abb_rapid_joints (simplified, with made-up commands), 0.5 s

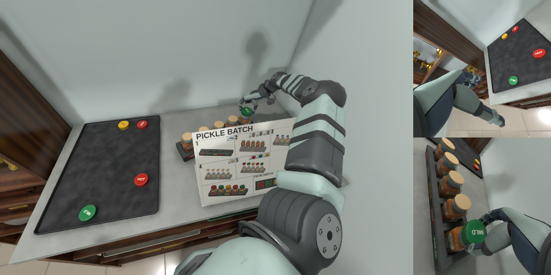R joints 132 62 -7 52 -13 -55 -72, 479 -603 131, -1 2 -100, 90 43 0, 49, tips 12 6 105, 20 68 105, 5 68 105, -9 36 47. L joints 170 54 55 137 73 -17 -11, 379 227 321, 0 0 -100, -100 0 0, 81, tips 13 10 103, 18 -89 104, 3 -89 105, -11 -90 102. Torso joints 709. Base. Head -39 49. Camera 114 -51 640, 51 -41 -75, -63 -78 0
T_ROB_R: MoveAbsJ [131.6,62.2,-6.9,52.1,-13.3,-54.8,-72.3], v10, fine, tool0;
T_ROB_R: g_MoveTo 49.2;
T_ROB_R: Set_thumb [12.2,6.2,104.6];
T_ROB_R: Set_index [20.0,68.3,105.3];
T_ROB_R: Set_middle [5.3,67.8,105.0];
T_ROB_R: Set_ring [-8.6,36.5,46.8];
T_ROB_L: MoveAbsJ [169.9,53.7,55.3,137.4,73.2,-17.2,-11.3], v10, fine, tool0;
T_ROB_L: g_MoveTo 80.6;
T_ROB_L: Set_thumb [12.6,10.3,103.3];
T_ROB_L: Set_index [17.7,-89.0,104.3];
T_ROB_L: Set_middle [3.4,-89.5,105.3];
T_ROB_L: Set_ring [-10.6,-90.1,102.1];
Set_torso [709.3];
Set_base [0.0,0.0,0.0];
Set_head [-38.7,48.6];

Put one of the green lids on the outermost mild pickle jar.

T_ROB_R: MoveAbsJ [130.3,62.6,-6.0,51.7,-13.7,-54.4,-72.5], v20, fine, tool0;
T_ROB_R: g_MoveTo 34.4;
T_ROB_R: Set_thumb [12.9,23.7,103.5];
T_ROB_R: Set_index [19.0,59.0,104.4];
T_ROB_R: Set_middle [5.3,60.0,103.4];
T_ROB_R: Set_ring [-8.6,36.5,46.7];
Set_base [0.1,0.2,0.0];
Set_head [-38.6,48.6];
